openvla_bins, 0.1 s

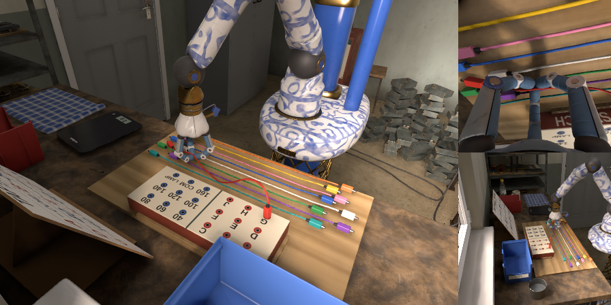R -102 15 840, -3 82 58, 31 55 -77, 3, tips 0 -9 133, 9 5 134, -8 5 134. Base. Camera 521, 3 -82 -58

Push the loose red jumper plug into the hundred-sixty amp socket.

128 128 128 128 128 128 0 128 129 128 127 128 128 127 129 128 128 128 128
